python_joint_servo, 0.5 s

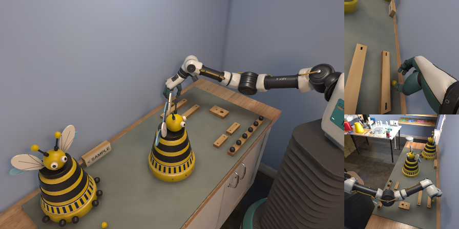R joints 47 49 54 46 -73 -28, 533 -643 87, 0 -8 -100, 100 -1 0, 32, tips 15 23 124, 24 70 125, 6 70 125, -10 40 66, -21 39 60. Torso joints 342. Base. Camera 924 480 928, -25 -73 -63, -94 33 -1
arm.servo_j([0.829, 0.850, 0.951, 0.810, -1.273, -0.494])
arm.gripper.move(0.032)
arm.move_thumb(0.015, 0.023, 0.124)
arm.move_index(0.024, 0.070, 0.125)
arm.move_middle(0.006, 0.070, 0.125)
arm.move_ring(-0.010, 0.040, 0.066)
arm.move_little(-0.021, 0.039, 0.060)
torso.move(0.342)
base.move(0.000, 0.000, 0.000)

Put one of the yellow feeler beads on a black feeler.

arm.servo_j([0.815, 0.867, 0.886, 0.866, -1.198, -0.567])
arm.move_thumb(0.015, 0.024, 0.124)
arm.move_ring(-0.010, 0.040, 0.065)
arm.move_little(-0.021, 0.039, 0.059)
